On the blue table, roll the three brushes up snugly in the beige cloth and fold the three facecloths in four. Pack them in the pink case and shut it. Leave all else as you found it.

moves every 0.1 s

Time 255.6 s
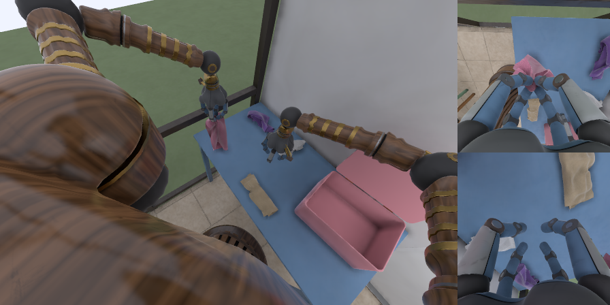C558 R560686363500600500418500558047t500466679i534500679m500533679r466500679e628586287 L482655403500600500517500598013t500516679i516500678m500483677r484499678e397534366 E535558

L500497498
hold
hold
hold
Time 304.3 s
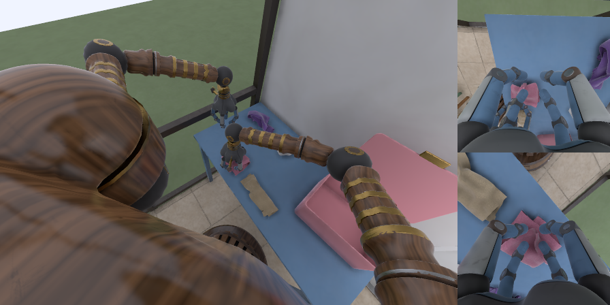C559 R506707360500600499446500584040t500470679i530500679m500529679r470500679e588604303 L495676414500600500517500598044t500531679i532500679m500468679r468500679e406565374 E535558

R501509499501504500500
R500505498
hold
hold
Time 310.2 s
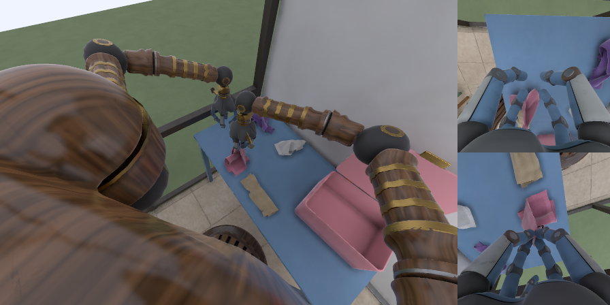C559 R516672371499600500412499548004t500489681i515503680m500513680r488498682e597584306 L494676414500600500517500598044t500531679i532500679m500468679r468500679e406565374 E535558

R510473507500488499500
R510473507500489500500
R510474507500489500500
R512474509500488500500
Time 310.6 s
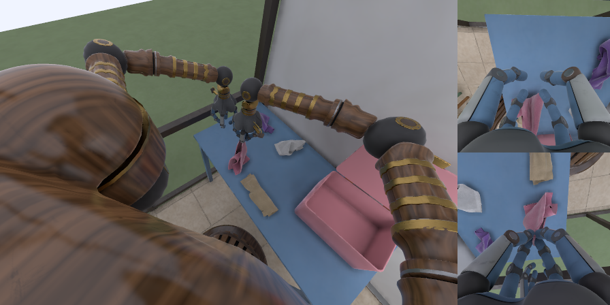C559 R520663374500600500406500534004t500489681i514503680m500513680r488498682e600577307 L494676414500600500517500598044t500531679i532500679m500468679r468500679e406565374 E535558

R513476510500488500500
R513476510500489500500e500487502
R513476510500489500500e500485502
R513475511500489500500
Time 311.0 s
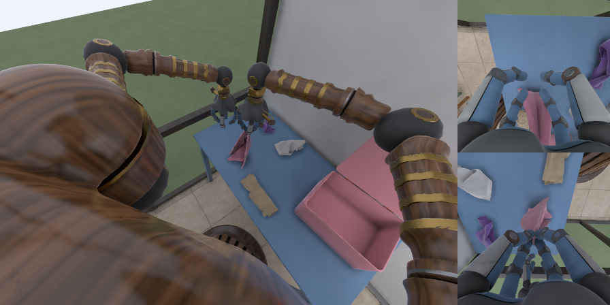C559 R526651380499600500401499514004t500489681i514503680m500513680r488498682e602570307 L494676414500600500518500598044t500531679i532500679m500468679r468500679e406565374 E535558

R513476511500489500500
R513476510500489499500
R513476510500489499500r517502490
R513479513501488500500
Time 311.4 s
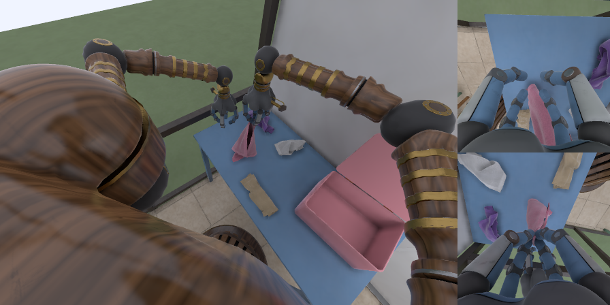C559 R532641385500600500400500497004t500489681i513503680m500513680r488498682e602565307 L494676414500600500517500598044t500531679i532500679m500468679r468500679e406565374 E535558

R515483516501488500500
R515485517500489500500e491495504
R515486518500489500500e490493504
R515486519501489500500
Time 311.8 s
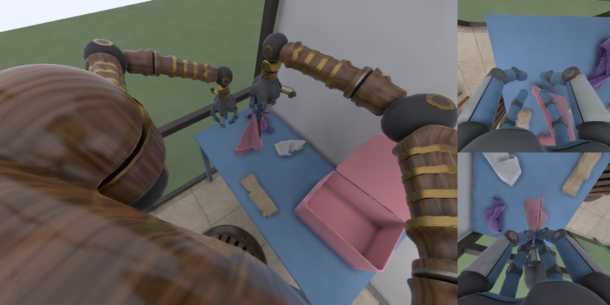C559 R539636394500600499402499479004t500489681i513504679m500513680r488498682e600561308 L494676414500600500517500598044t500531679i532500679m500468679r468500679e406565374 E535558

R514487518501490500500
R509490510500494500500
hold
R500498498501500499500
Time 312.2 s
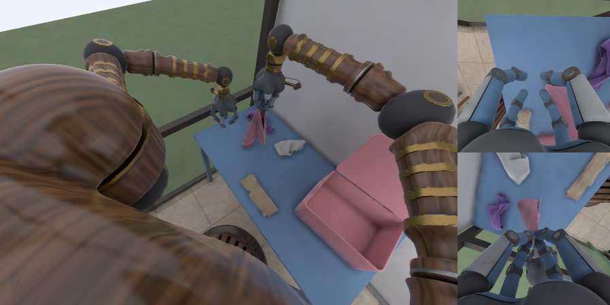C559 R542633398499600499404499471004t500489681i513504679m500513680r488498682e598560309 L494676414500600500517500598044t500531679i532500679m500468679r468500679e406565374 E535558

hold
hold
hold
R501498498
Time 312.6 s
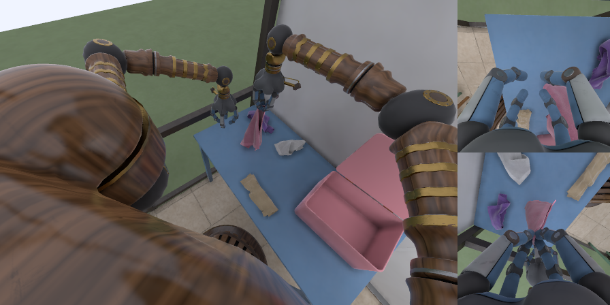C559 R542633398500600500404500472004t500489681i513504679m500513680r488498682e598560309 L494676414500600500517500598044t500531679i532500679m500468679r468500679e406565374 E535558

hold
hold
hold
hold
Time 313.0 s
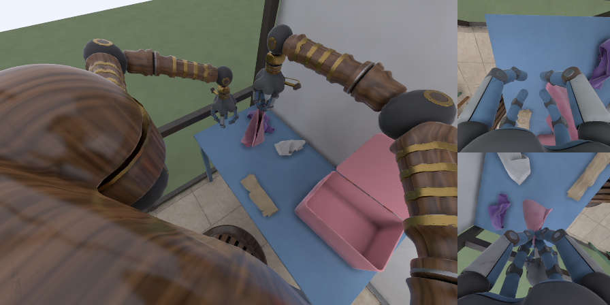C559 R542633398500600500404500472004t500489681i513504679m500513680r488498682e598560309 L494676414500600500517500598044t500531679i532500679m500468679r468500679e406565374 E535558

hold
hold
hold
hold
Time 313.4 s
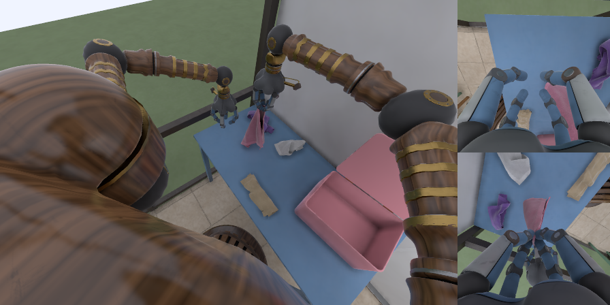C559 R542633398500600500404500472004t500489681i513504679m500513680r488498682e598560309 L494676414500600500517500598044t500531679i532500679m500468679r468500679e406565374 E535558

hold
hold
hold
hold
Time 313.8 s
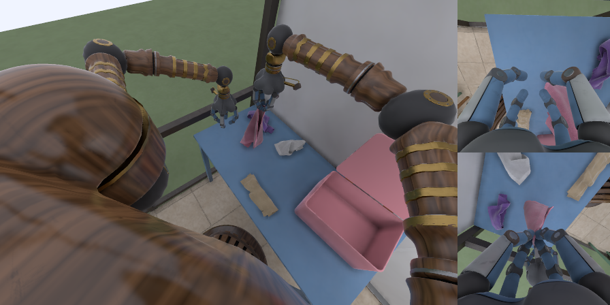C559 R542633398500600500404500472004t500489681i513504679m500513680r488498682e598560309 L494676414500600500517500598044t500531679i532500679m500468679r468500679e406565374 E535558

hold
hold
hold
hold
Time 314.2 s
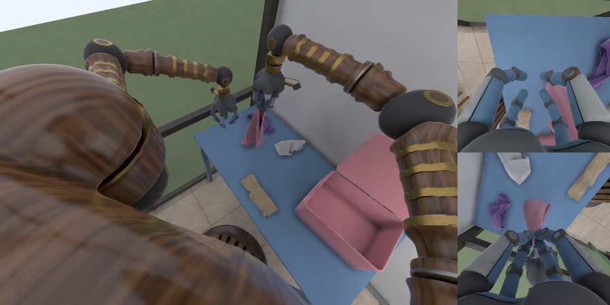C559 R542633398500600500404500472004t500489681i513504679m500513680r488498682e598560309 L494676414500600500517500598044t500531679i532500679m500468679r468500679e406565374 E535558

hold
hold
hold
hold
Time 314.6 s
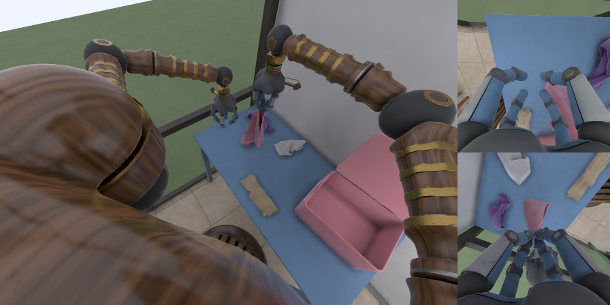C559 R542633398500600500404500472004t500489681i513504679m500513680r488498682e598560309 L494676414500600500517500598044t500531679i532500679m500468679r468500679e406565374 E535558

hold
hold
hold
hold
